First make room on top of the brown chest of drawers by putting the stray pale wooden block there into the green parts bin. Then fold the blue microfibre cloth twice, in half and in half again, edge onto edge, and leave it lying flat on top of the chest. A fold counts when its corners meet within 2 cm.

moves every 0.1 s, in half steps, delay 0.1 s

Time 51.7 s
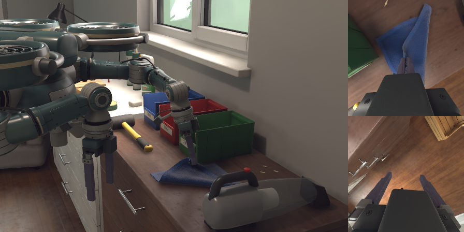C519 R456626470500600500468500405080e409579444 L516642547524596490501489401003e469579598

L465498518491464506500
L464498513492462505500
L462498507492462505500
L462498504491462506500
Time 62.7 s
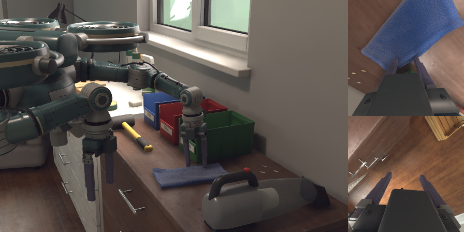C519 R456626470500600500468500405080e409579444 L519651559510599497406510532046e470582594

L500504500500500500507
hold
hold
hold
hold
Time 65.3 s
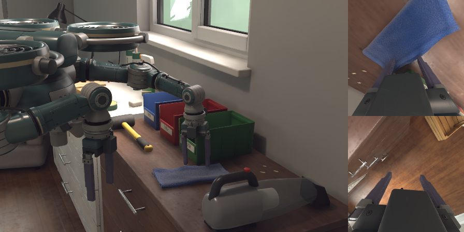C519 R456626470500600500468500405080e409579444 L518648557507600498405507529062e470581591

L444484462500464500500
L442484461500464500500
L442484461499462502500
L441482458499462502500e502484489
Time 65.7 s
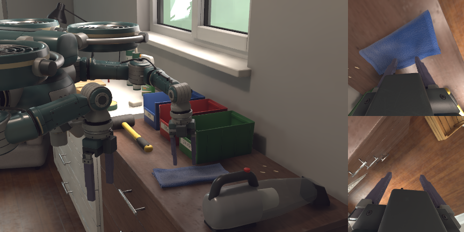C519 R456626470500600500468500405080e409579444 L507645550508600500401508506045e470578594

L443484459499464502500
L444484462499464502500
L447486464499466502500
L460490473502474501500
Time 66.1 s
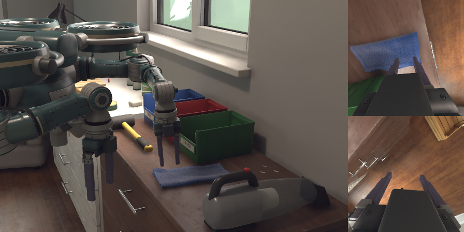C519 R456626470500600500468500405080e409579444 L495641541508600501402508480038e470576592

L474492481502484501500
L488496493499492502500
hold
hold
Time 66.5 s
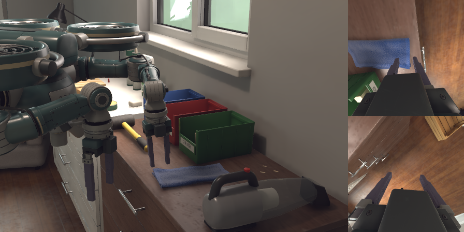C519 R456626470500600500468500405080e409579444 L489639537507600502406507467038e470575589

hold
L500506500497502498500
L502512501490502496500
L503524502481504493500
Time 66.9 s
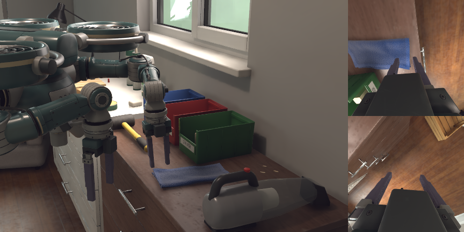C519 R456626470500600500468500405080e409579444 L489640537508600500406508467038e470575590

L504532505472506492500
L502536504470508491500
L502534504470508491500
L501528503476506492500
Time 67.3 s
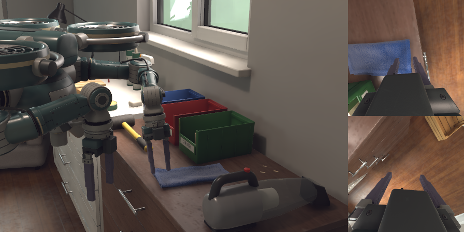C519 R456626470500600500468500405080e409579444 L490647538514597479405507471038e468581604

L501522503486504496496
L500520500494502498500
L502518501498500499488
L503512502500500500500
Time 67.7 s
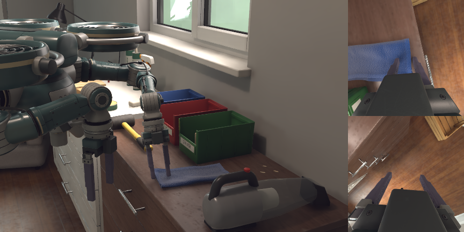C519 R456626470500600500468500405080e409579444 L490652538516595472404507472035e467584607

L506504502500500500484
L506500502
L506502502500500500491
L508502503
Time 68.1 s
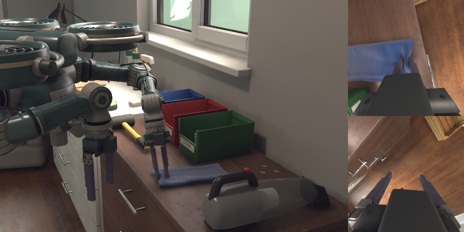C519 R456626470500600500468500405080e409579444 L492652539516595472404508472014e467584608

L508502503502500501494
L508500503
L508500503
L508502503500500500500
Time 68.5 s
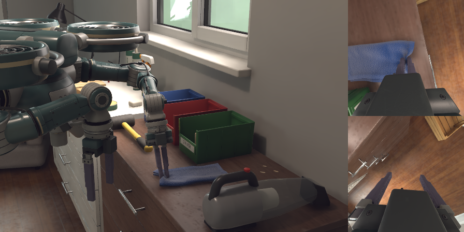C519 R456626470500600500468500405080e409579444 L493652539515595473404507472007e467584607

L508502503
L505500503
hold
hold
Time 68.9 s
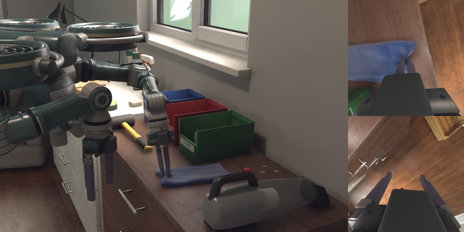C519 R456626470500600500468500405080e409579444 L494652539516595472404507472007e467584607

L500502500
hold
L503494502
L510478504501498498500
L524458508500498496500e501472506
L536440511500498493500
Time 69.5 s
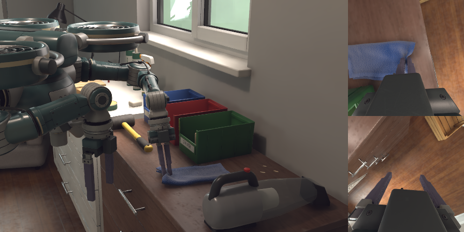C519 R456626470500600500468500405080e409579444 L496649540516595473405508471007e467583608

L551434516500498488500
L564440522502496485500
L576456526503496481500
L582474528504496479500
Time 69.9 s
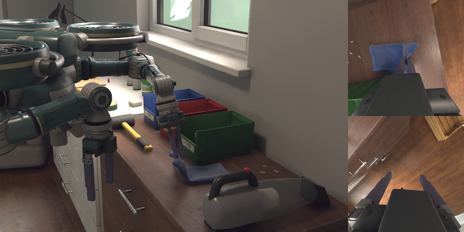C519 R456626470500600500468500405080e409579444 L509636544527593474407519469007e467577609

L585496527502496478500
L585516527502496478500
L574526525503498481500
L555526518502498485500
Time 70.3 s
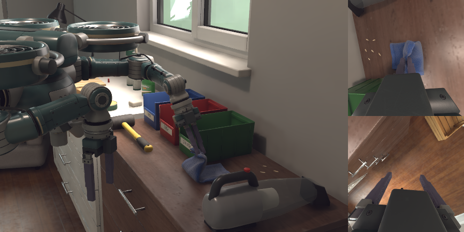C519 R456626470500600500468500405080e409579444 L524637550539589476411531468007e467578608

L531518510502498489500
L514510504
L504502500
hold
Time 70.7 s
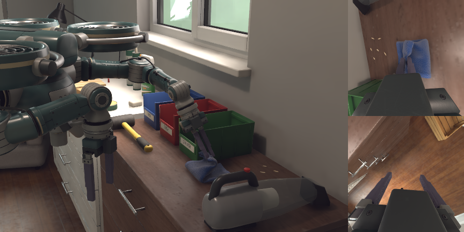C519 R456626470500600500468500405080e409578444 L530640551544587478413536467007e467580606

hold
L505510503
L511520505
L512526503
L512524503500500500514
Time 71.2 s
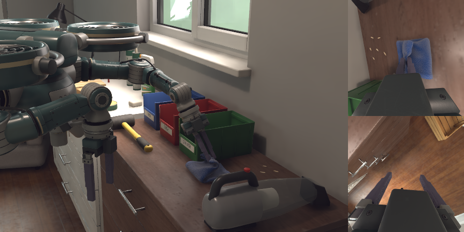C519 R456626470500600500468500405080e409579444 L532643552544587478413536467006e468582605

L508516503
hold
hold
hold
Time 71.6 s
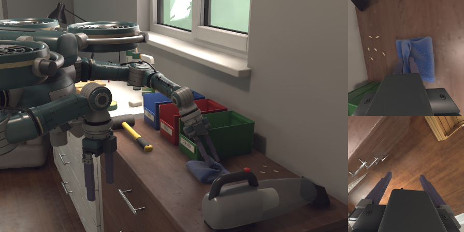C519 R456626470500600500468500405080e409579444 L533645552544587478413536467021e468583604

hold
L500500500500500500497
hold
L500500500500500500496
L500500500500500500509
hold
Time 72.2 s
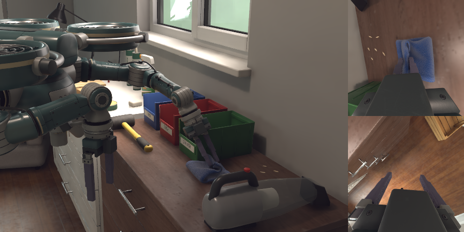C519 R456626470500600500468500405080e409579444 L533645552544587478413536467017e468583604

hold
hold
hold
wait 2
L514500504
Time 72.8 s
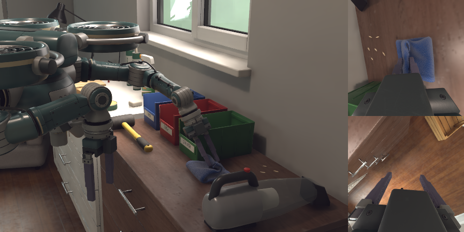C519 R456626470500600500468500405080e409579444 L533645552544587478413536467020e468583604

L532500509
L548494514
L550486510
L518472486
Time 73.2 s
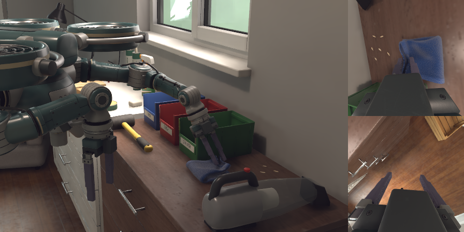C519 R456626470500600500468500405080e409579444 L541644554544587478413536467020e469583598

L479464454e502474494
L452476430e500476496
L446498424e502492482
L459524441e501506479
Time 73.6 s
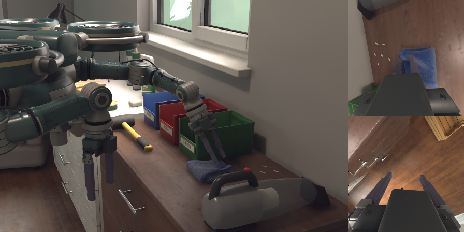C519 R456626470500600500468500405080e409578444 L535639544545587478413537467020e469580597

L477542469
L492544490
L498534499
L500520500
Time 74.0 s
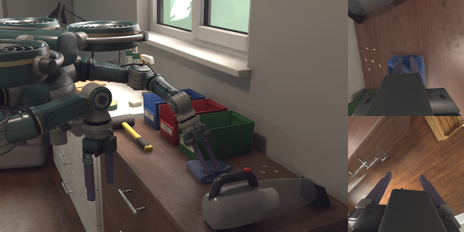C519 R456626470500600500468500405080e409578444 L531646538544587478413536467019e470583593

hold
hold
hold
L499486502
L496470500500500500540
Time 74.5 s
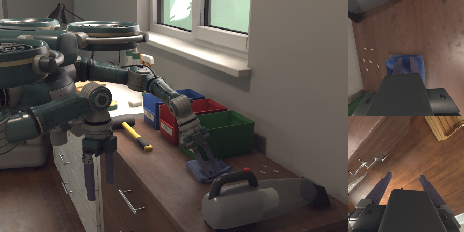C519 R456626470500600500468500405080e409578444 L531648538544587478413536467019e469584593

L489450495502500504540
L482438491509500508540
L477446488516498515540
L472460485521498523540
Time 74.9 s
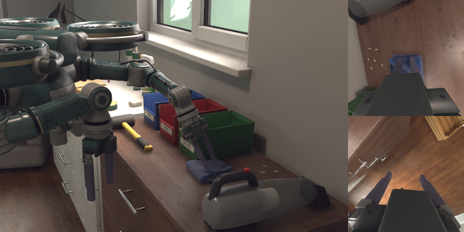C519 R456626470500600500468500405080e409578444 L528637537541589482412534469029e470577591

L467470484523498527540
L467472484523498524537
L472480487519498519500
L481488493511498512500
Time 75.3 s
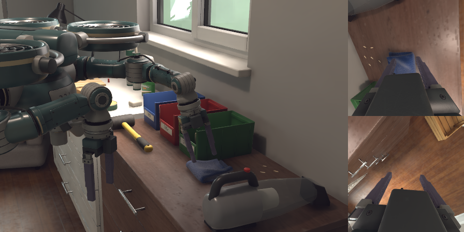C519 R456626470500600500468500405080e409578444 L523632534527596495407525471061e469574578

L490494496506498506500
hold
hold
hold
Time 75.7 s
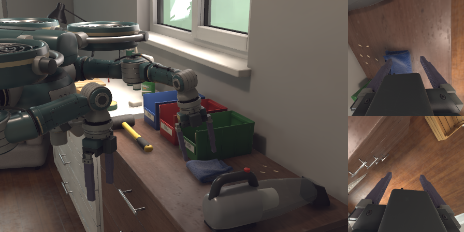C519 R456626470500600500468500405080e409578444 L520630533521598501406521472080e467572571

L505502503497496498460
L511504505493490496460
L519506507487482494460
L525510509483476494500
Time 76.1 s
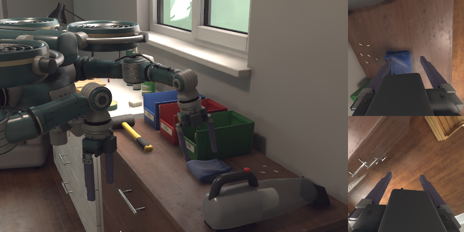C519 R456626470500600500468500405080e409578444 L521630534523597499408522468080e468573573

L529510511479472492460
L532510513478470491460
L532510513478470491461
L530510512479470492500
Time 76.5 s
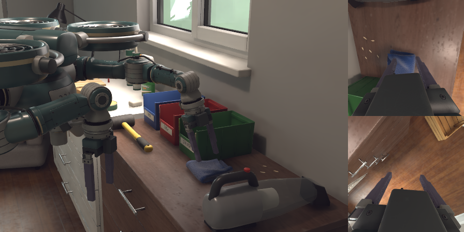C519 R456626470500600500468500405080e409578444 L528632536530595490418520446044e470575581

L532510513479470492500
L532508513478470491500e501508532
L532510513479470489500e504504528
L532510513479470489500
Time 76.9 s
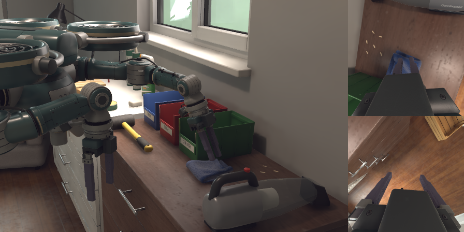C519 R456626470500600500468500405080e409579444 L534634539539590483434515427018e470577587

L532508513478470491500
L532506513478470491500
L530510512479470492500
L526514512481472493500
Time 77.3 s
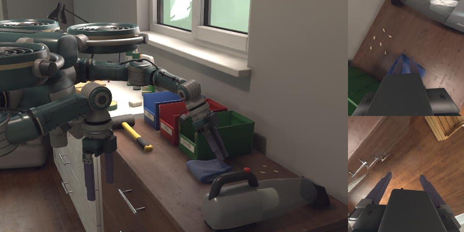C519 R456626470500600500468500405080e409579444 L540636541548585479450507414018e470579591

L519526507487480494500
L514540504493490496500
L507544500
L502538497
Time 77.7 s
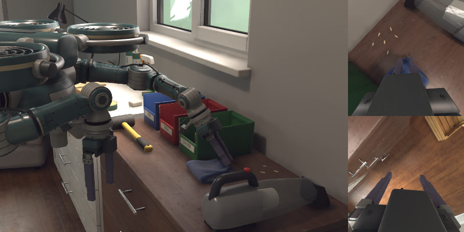C519 R456626470500600500468500405080e409579444 L545641543555581478463500407018e470583591

L501534498
L501528498
L499518497
hold
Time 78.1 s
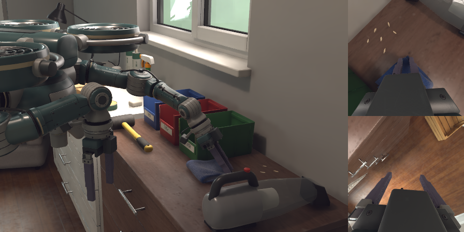C519 R456626470500600500468500405080e409579444 L545649542555581478463500407018e469588588

hold
hold
L500484500500500500497
L497466501502500501509
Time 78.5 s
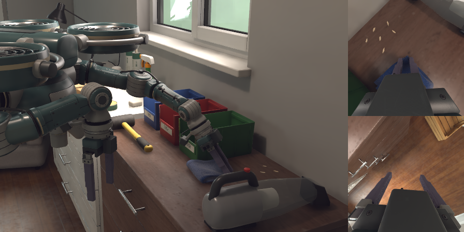C519 R456626470500600500468500405080e409579444 L545649542555581478463500407019e469588588

L491446499503500507490
L482440495503500511500
L476450492503500514500
L478468493506500513500
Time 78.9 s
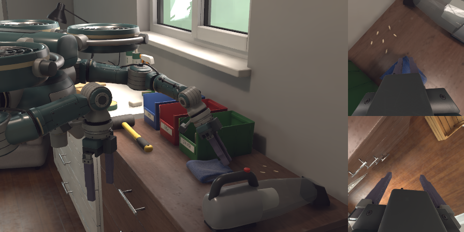C519 R456626470500600500468500405080e409579444 L542638542551584480463500407014e470583590

L487486494505500508508
L495496497
hold
hold
